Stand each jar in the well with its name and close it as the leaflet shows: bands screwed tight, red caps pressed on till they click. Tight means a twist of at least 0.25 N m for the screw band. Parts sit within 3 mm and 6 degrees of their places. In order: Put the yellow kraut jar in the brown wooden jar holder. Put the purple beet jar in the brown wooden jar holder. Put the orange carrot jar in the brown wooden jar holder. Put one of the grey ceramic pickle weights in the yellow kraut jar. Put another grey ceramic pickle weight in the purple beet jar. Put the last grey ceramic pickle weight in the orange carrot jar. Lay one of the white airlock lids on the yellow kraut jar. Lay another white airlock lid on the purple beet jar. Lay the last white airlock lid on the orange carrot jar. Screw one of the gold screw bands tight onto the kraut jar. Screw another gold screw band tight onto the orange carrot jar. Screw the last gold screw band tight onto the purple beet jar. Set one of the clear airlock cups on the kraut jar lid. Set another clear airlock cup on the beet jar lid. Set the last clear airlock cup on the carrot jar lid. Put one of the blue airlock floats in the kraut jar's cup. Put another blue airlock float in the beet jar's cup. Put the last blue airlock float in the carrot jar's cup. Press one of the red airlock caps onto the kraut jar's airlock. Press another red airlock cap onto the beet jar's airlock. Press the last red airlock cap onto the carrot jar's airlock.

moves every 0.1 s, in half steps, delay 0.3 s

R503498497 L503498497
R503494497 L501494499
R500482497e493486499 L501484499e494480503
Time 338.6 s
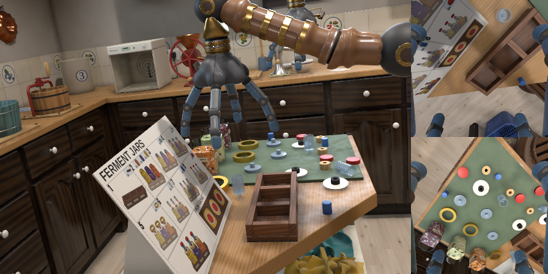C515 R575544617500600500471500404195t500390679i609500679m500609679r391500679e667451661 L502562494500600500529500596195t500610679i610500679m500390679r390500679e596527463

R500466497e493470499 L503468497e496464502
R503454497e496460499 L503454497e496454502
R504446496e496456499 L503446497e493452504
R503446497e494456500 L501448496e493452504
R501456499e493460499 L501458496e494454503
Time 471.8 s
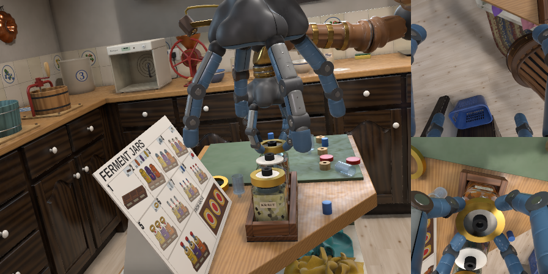C515 R530584522499600500562500421071t500457679i545500678m500548679r454501678e635517534 L513535393500600500477500597195t500610679i610500679m500390679r390500679e609500414

R500500500499594499500
R500500500499594499500
R500500500500594500500
R501500501500594500500
R500500503500594500500
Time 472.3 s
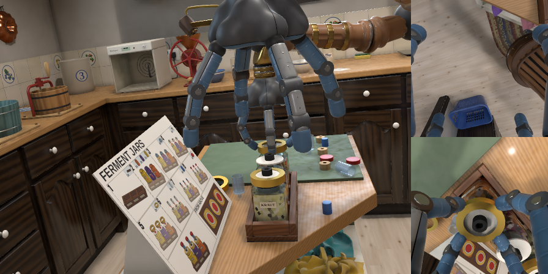C515 R531584522500600500475500403071t500457679i545500679m500548679r454501678e635517534 L513535393500600500477500597195t500610679i610500679m500390679r390500679e609500414

R499500501500594500500
R499500501499594501500
R500500503499592501500i482498494m497482494
R499500504499592501500
R499500504500594503500
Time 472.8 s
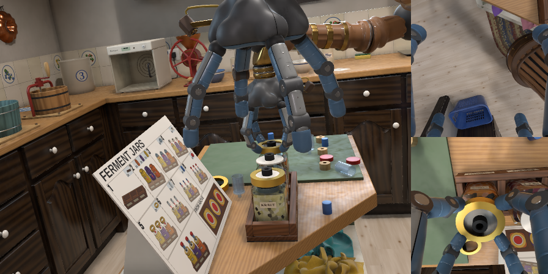C515 R531584522500600501408501460071t500457679i545499679m501548678r454501678e634517534 L513535393500600500477500597195t500610679i610500679m500390679r390500679e609500414

R499500504501596501500
R499500504501594501500
R500500506500594503500i482500493r517498494
R500500506500594503500
R500500506501594501500
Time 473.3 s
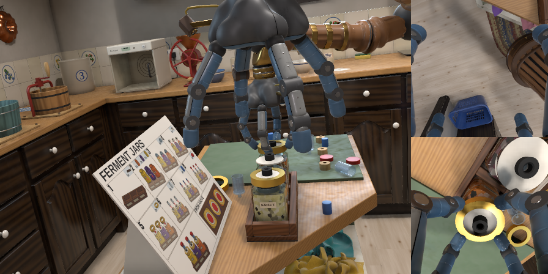C515 R531584521501600500412501548071t500456679i545499679m501547678r454500678e634517534 L513535393500600500477500597195t500610679i610500679m500390679r390500679e609500414

R502500504501594501500
R502500504501594501500
R500500506503594503500
R502500504503594503500
R502500504501594501500
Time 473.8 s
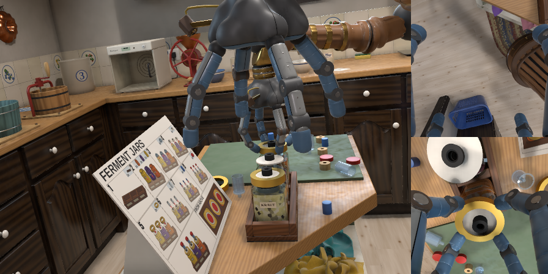C515 R531584521501600499484501599071t500456679i545499678m500547678r454499678e634517534 L513535393500600500477500597195t500610679i610500679m500390679r390500679e609500414

R502500504501594501500
R502500504503594500500
R502500504503594500500
R502500504503576500500
R504500504501538501500
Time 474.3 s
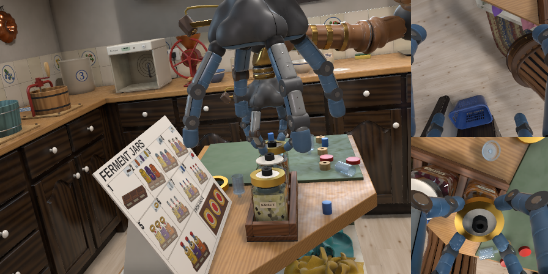C515 R530584521500600499568501573071t500456679i545499678m499547678r454499678e635517534 L513535393500600500477500597195t500610679i610500679m500390679r390500679e609500414

Ri484498495m500484495
hold
hold
Rt500508498i491499497m500491498r510500497
Rt500501500i499500500m500499500r501500500
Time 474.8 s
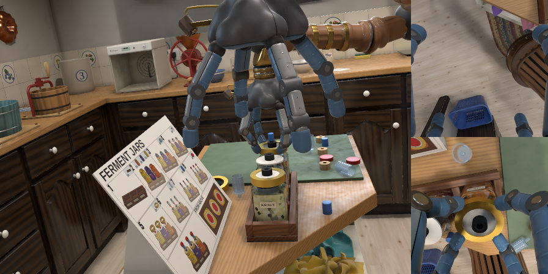C515 R530584522499600499593501537073t500454680i545499679m498547679r452498679e635517534 L513535393500600500477500597195t500610679i610500679m500390679r390500679e609500415

Rt500499500i501500500m500501500r499500500
Rt500499500i502500500m500502500r499500500
Rt500498500i502500500m500502500r499500500
R501500501i503500500m500503500r498500500
Rt500491499i508500500m501508500r493501500
Rt500490499i508500500r490502500
Rt500493499m501505500r493502500
Rt500498500i504501500r499501500
R503490500
R506472500
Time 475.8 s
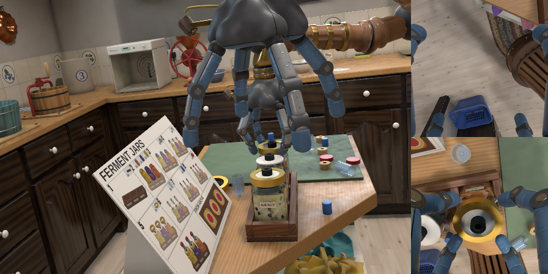C515 R530585522500600500593500537091t500444679i553499679m499555679r443499679e635517534 L513535393500600500477500597195t500610679i610500679m500390679r390500679e609500415

R506468500501482499500
R504482501501446499500
R503494500500418500500
R503498500500410500500
R503498500500410500500
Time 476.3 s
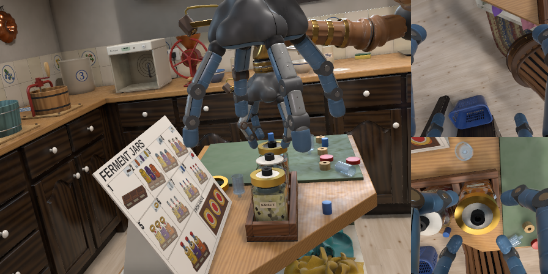C515 R531580522500600501588500548093t500444679i556500679m499556679r444500679e635517534 L513535393500600500477500597195t500610679i610500679m500390679r390500679e609500414

R503498500500408500500
R501500499500408500500
R501500499501410499500
R503498500501410499500
R501498501500410500500
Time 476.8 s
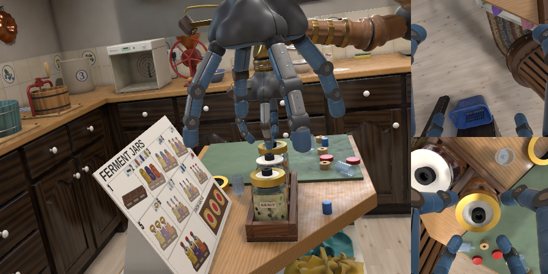C515 R531580522499600500520500598093t500444679i556500679m500556679r444500679e635517534 L513535393500600500477500597195t500610679i610500679m500390679r390500679e609500414

R501498501500410500500
R503498500500410500500
R503498500500408500500
R503500500500408500500
R501500499500410500500
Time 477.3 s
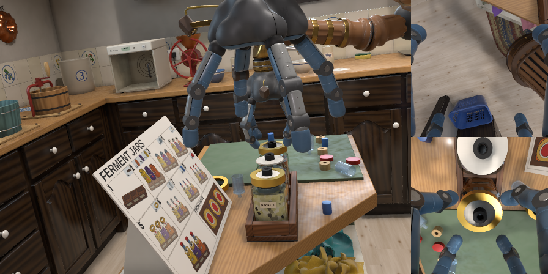C515 R531580522500600500437499578093t500444679i556500679m500556679r444500679e635517534 L513535393500600500477500597195t500610679i610500679m500390679r390500679e609500414

R501498499501410499500
R501498499501410499500
R503498500500410500500
R503498500500410500500
R503498500500410500500
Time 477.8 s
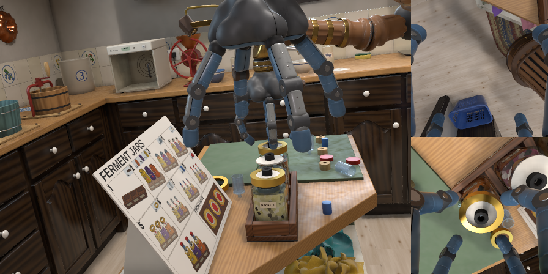C515 R531580522500600500400500500093t500444679i556500679m500556679r444500679e635517534 L513535393500600500477500597195t500610679i610500679m500390679r390500679e609500414

R503498500500410500500
R503500500500410500500
R501500501500408500500
R501498501500408500500
R501498499500410500500
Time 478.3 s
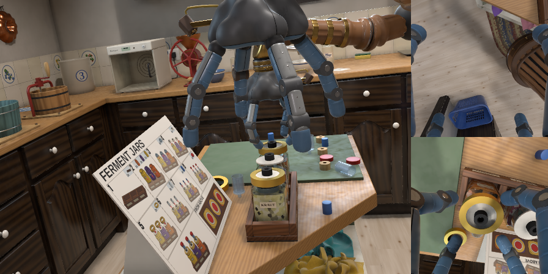C515 R531580522500600500436500423093t500444679i556500679m500556679r444500679e635517534 L513535393500600500477500597195t500610679i610500679m500390679r390500679e609500414

R501498499501410501500
R503498500501410501500
R503498500500410500500
R503498500500410500500
R503498500500410500500
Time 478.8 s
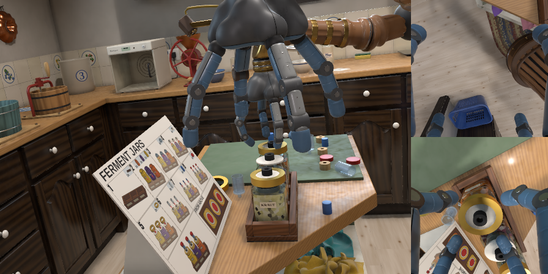C515 R531580522500600500520500402093t500444679i556500679m500556679r444500679e635517535 L513535393500600500477500597195t500610679i610500679m500390679r390500679e609500414

R503506500500430500500
R503520500501468501500
R503524500
R501518499500500500500
R503510500
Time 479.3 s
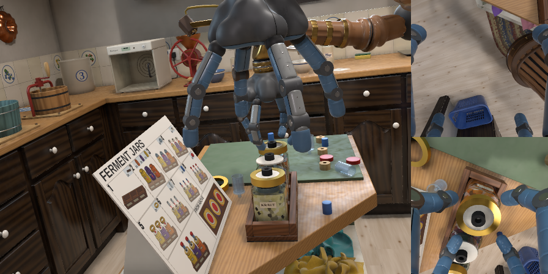C515 R531581522500600500581500442093t500444679i556500679m500556679r444500679e635517535 L513535393500600500477500597195t500610679i610500679m500390679r390500679e609500414

hold
hold
hold
R498496496
R497496494
R498498496
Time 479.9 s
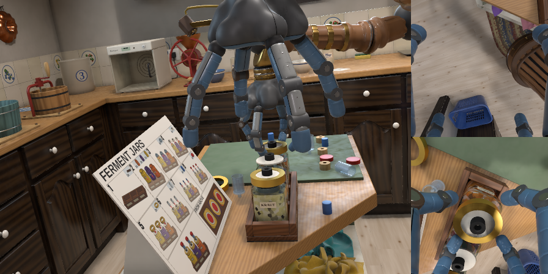C515 R531585522500600500582500443092t500444679i556500679m500556679r444500679e635517535 L513535393500600500477500597195t500610679i610500679m500390679r390500679e609500414

hold
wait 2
Rt500505500i495500500m500495500r505500500
hold
Rt500505500i495500500r505500500
Rt500505500i495500500m500495500r505500500
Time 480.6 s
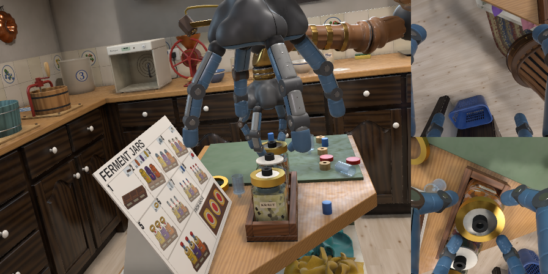C515 R530585521500600500582500443092t500444679i556500679m500556679r444500679e634517534 L513535393500600500477500597195t500610679i610500679m500390679r390500679e609500414

Rt500505500i495500500m500495500r505500500
Rt500505500i495500500r505500500
Rt500505500i495500500m500495500r505500500
Rt500505500i499500500m501500500r505500500
R503498500500522500500t500503499i496500499m501496499r505500499
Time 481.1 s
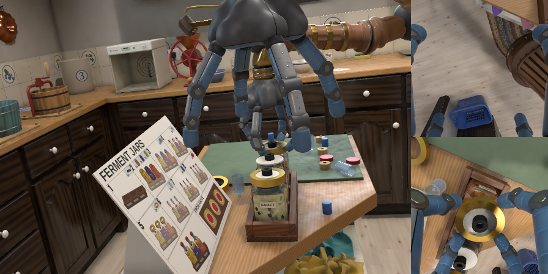C515 R530585521500600500582500443078t500452679i549500679m500549679r451500679e634517534 L513535393500600500477500597195t500610679i610500679m500390679r390500679e609500414

R503498500500560500500t500507497i489500496m500488496r511500496
R503500500500584500500t500511495i481500493m499481493r517499493
R503498500501590501500t500512495i481500493m499481493r518499493
R503498500501590501500m499482494
R501498499499592501500r517500494
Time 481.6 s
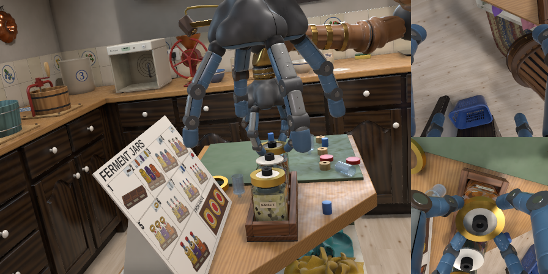C515 R530585521500600500568500426073t500455679i547500679m500548679r454500679e634517534 L513535393500600500477500597195t500610679i610500679m500390679r390500679e609500414

R501498499499592501500
R500498500500590500500
R500498500500590500500
R501496499500592500500
R501498499500592500500
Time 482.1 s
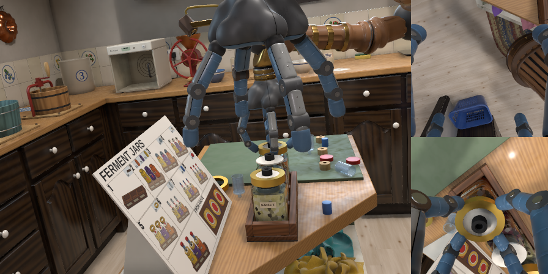C515 R531585521500600500486500401072t500455678i546500678m500546678r455500679e635517534 L513535393500600500477500597195t500610679i610500679m500390679r390500679e609500414

R500498500501590501500
R501496501501590501500
R501498501499590501500
R501498501499592501500
R501496501500592500500i483502494m499484495
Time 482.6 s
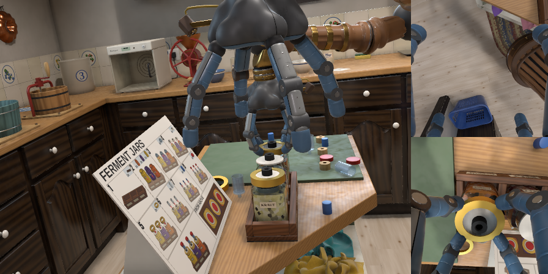C515 R531585521500600501415501448072t500455678i546500678m500546678r455500679e634517534 L513535393500600500477500597195t500610679i610500679m500390679r390500679e609500414

R500498500501590501500
R500498500501590501500
R501496501500592500500
R501498501500592500500
R501498501501590501500
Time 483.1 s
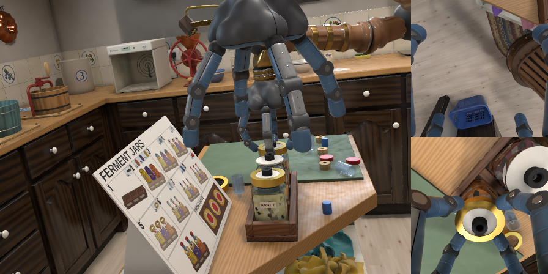C515 R531585521500600500406500533072t500455678i546500678m500546678r455499679e635517534 L513535393500600500477500597195t500610679i610500679m500390679r390500679e609500414

R501498501501590501500
R501498501499592501500
R501498501499592501500
R501498501501590501500
R501498501501590501500
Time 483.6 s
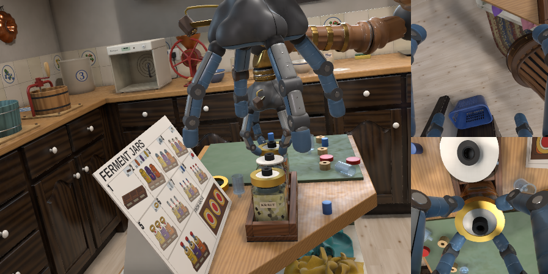C515 R530586521500600500465500594072t500455678i546500678m499546678r455500679e634517534 L513535393500600500477500597195t500610679i610500679m500390679r390500679e609500414

R501498501500592500500
R501496501500592500500
R500498503501592501500
R503498503500594500500i484510495m490483494r518489493
R503496500500572500500t500512496i486512495m486484494r519482493
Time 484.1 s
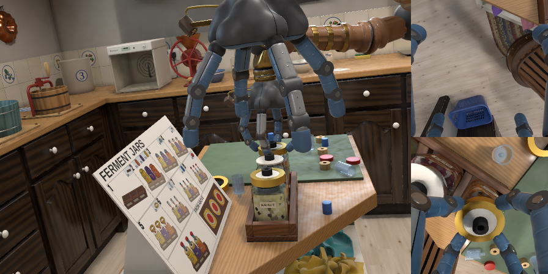C515 R531586521500600500550500586072t500455678i546498678m502546678r455502679e634517534 L513535393500600500477500597195t500610679i610500679m500390679r390500679e609500414

R503498500500534500500i486513496m485485495r519480493
hold
hold
Ri485506495m495485495r518492494
Rt500506498i493504498m496493498r508496497
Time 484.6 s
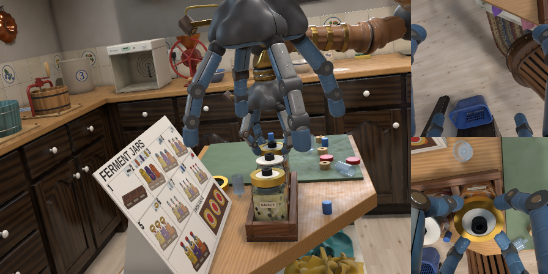C515 R531586521500600500592500539071t500454678i545498678m502545678r454505678e634517534 L513535393500600500477500597195t500610679i610500679m500390679r390500679e609500415

Rt500499500i500499500m500499500r500501500
Ri501500500m500501500r499500500
Rt500498500i502500500m500501500r499499500
Rt500498500i503501500m499502500r499499500
Rt500497500i504501500m499503500r498499500
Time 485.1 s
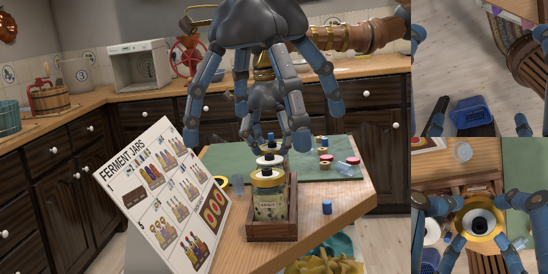C515 R530586521500600500592500539074t500453678i546497678m502547678r452503679e634517534 L513535393500600500477500597195t500610679i610500679m500390679r390500679e609500414

Rt500493500i507501500m499507500r493498500
Rt500494500i506501500m499506500r493497499
Ri505501500r495498500
Rr499499500
R503484500m499501500
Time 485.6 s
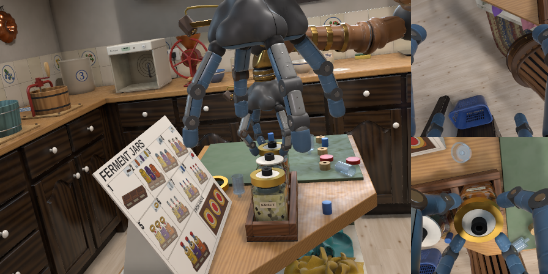C515 R530586521500600500593500537085t500447679i551498678m501552678r448502679e634517534 L513535393500600500477500597195t500610679i610500679m500390679r390500679e609500414

R501464499i501501500
R501464499500474500500
R503484500500436500500
R503496500500414500500
R503500500500406500500
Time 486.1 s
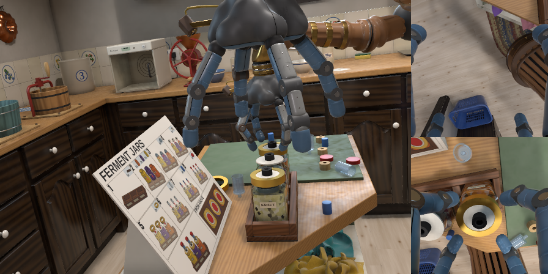C515 R530581521500600500592500540090t500445679i555500678m500555679r445500679e634517534 L513535393500600500477500597195t500610679i610500679m500390679r390500679e609500414

R503500500500406500500
R503498500500408500500
R503498500500408500500
R501498499500406500500
R501498499500406500500
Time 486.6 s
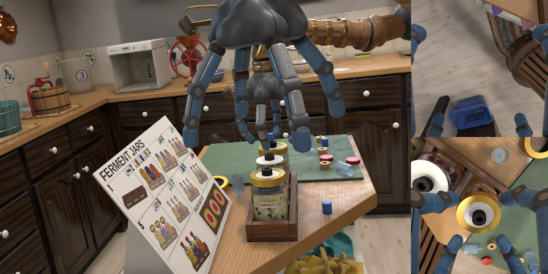C515 R530580521500600500532500595090t500445679i555500678m500555679r445500679e634517534 L513535393500600500477500597195t500610679i610500679m500390679r390500679e609500414

R501498501500408500500
R501500501500408500500
R503500500500408500500
R503498500500406500500
R503498500500406500500
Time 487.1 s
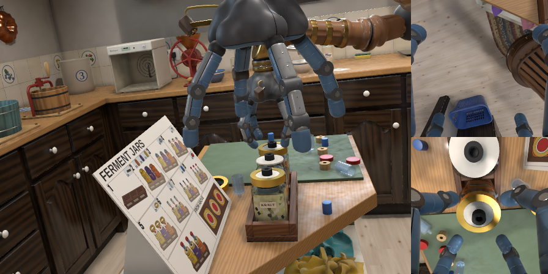C515 R530580521500600500445500583090t500445679i555500678m500555679r445500679e634517534 L513535393500600500477500597195t500610679i610500679m500390679r390500679e609500414

R501498499500408500500
R501498499501408499500
R501498501503408500500
R503498500500408500500
R503498500500406500500
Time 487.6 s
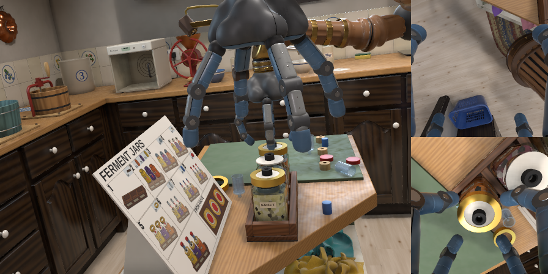C515 R530580521500600500400500508090t500445679i555500678m500555679r445500679e634517534 L513535393500600500477500597195t500610679i610500679m500390679r390500679e609500414

R503498500500406500500
R500498500500412500500
R492490503500440500500
R482480508503472500500
R462464514504478498500
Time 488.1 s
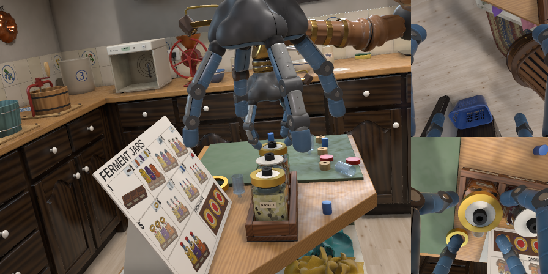C515 R530580521500600500432500426090t500445679i555500678m500555679r445500679e634517534 L513535393500600500477500597195t500610679i610500679m500390679r390500679e609500414

R444454522507468498500
R423478532508458497500
R408514540510454495500
R408544543510454495500
R415562541510454495500
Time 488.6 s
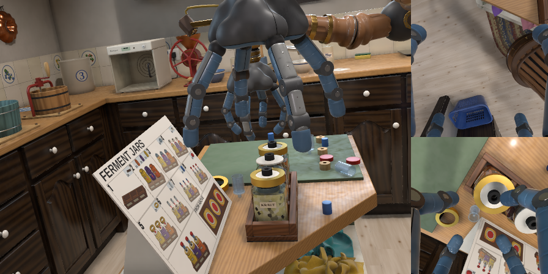C515 R520572526500600504464504407090t500445679i555500678m500555679r445500679e625516533 L513535393500600500477500597195t500610679i610500679m500390679r390500679e609500414

R425578540510454495500
R436588536508454497500
R452590529506458497500
R465586522504464498500
R479566513501476501500
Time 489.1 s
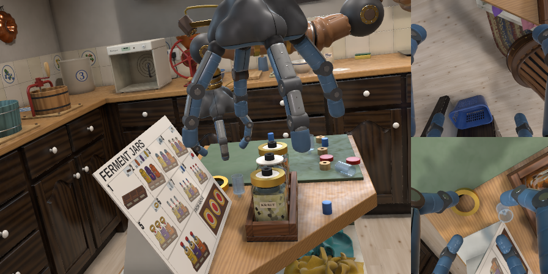C515 R496589537504599513509513401090t500445679i555500678m500555679r445500679e599509532 L513535393500600500477500597195t500610679i610500679m500390679r390500679e609500414

R492542506500488503500
R499520501500496503500
hold
R504498498
hold
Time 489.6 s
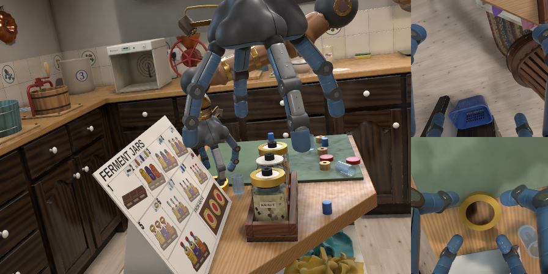C515 R488607542504599516533514407090t500445679i555500678m500555679r445500679e584502534 L513535394500600500477500597195t500610679i610500679m500390679r390500679e609500415

hold
hold
hold
R503498497
hold
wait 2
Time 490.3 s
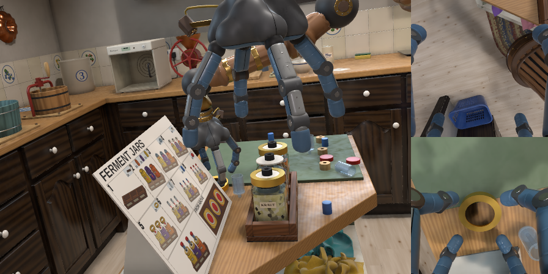C515 R488608542503599516532514406090t500445679i555500678m500555679r445500679e584502534 L513535393500600500477500597195t500610679i610500679m500390679r390500679e609500415

R503510500
R504524501501498501500
R506526503
R503520503
R501510501
hold
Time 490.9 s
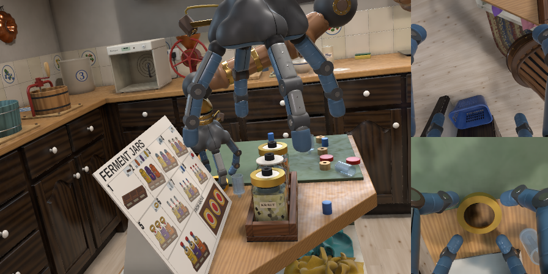C515 R488611542503599516533515407090t500445679i555500678m500555679r445500679e583501534 L513535393500600500477500597195t500610679i610500679m500390679r390500679e609500415

hold
hold
Rt500502500i498500500m500498500r502500500
R503498500t500504500i496500500m500496500r505500500
Rt500504500
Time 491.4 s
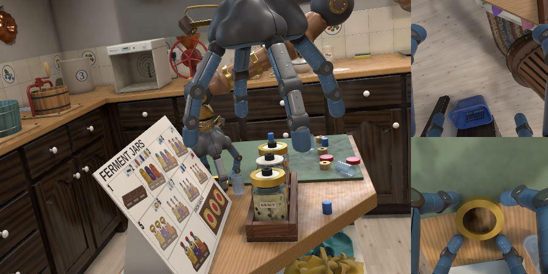C515 R488614542503599517533515407090t500445679i555500678m500555679r445500679e582500534 L513535393500600500477500597195t500610679i610500679m500390679r390500679e609500415

Rt500504500i496500500m500496500r505500500
Rt500504500i496500500m500496500r505500500
Rt500504500i496500500m500496500
Rt500504500i496500500m500496500r504500500
Rt500504500i496500500m500496500r505500500
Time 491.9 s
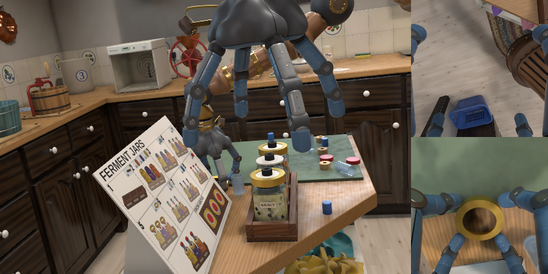C515 R488614543503599517533515407081t500450679i551500678m500551678r450500679e582500534 L513535393500600500477500597195t500610679i610500679m500390679r390500679e609500415

Rt500499500i496500500m500500501r500499500
Rt500503499i495500499m500494499r506500499
Rt500508497i488500496m500487496r512500496
Rt500513496i483500494m500482493r519500493
Rm500483494
R503494500
R503480500r517500494
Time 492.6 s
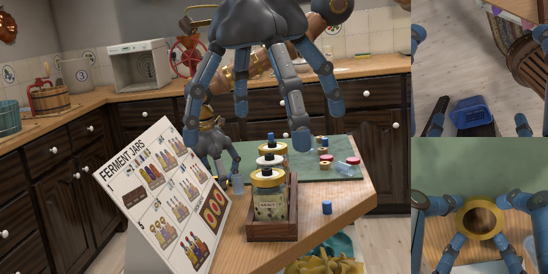C515 R488614542503599517533515407073t500453678i547500679m500546679r454500679e582500534 L513535393500600500477500597195t500610679i610500679m500390679r390500679e609500415

R504462498
R508436500497498500500
R517414499497496500500
R531404493496490499500
R542402484494482497500
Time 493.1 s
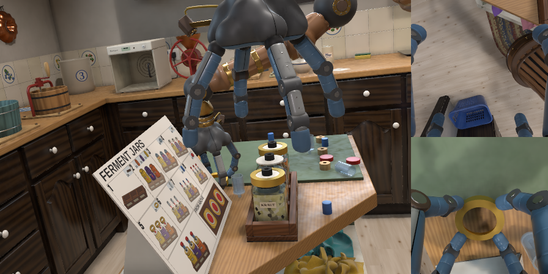C515 R488610543502599517533515407072t500454678i546500678m500545678r455500678e584502534 L513535393500600500477500597195t500610679i610500679m500390679r390500679e609500415

R554408466494470495500
R564418442493458493500
R569434422490448493500
R570448410490442493500
R570464401491438495500
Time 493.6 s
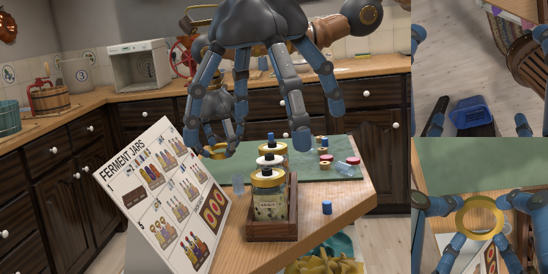C515 R497585538500599512547510412072t500454678i546500678m500545678r455500678e602510535 L513535394500600500477500597195t500610679i610500679m500390679r390500679e609500415

R567478396490438496500
R564494396493440496500
R557508403494444497500
R544516426494458497500
R528518455496474499500
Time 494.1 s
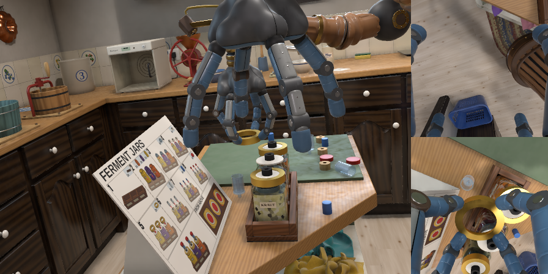C515 R515572514499600503586502449072t500454678i546500678m500545678r455500678e618515532 L513535393500600500477500597195t500610679i610500679m500390679r390500679e609500414

R513512480497488500500
hold
R503500500
Ri484499495m499484495r517501494
hold
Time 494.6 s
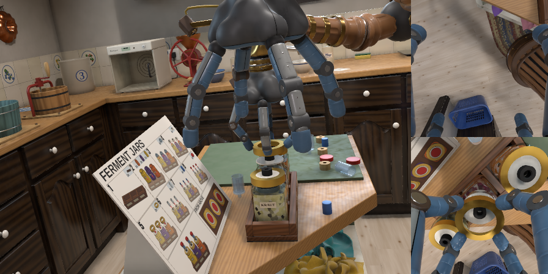C515 R525576497500600500598501481072t500454678i546500678m500545678r455500678e624516531 L513535393500600500477500597195t500610679i610500679m500390679r390500679e609500414

R501506501500498500500
R503516503
R503522503
R501524501
R503520500
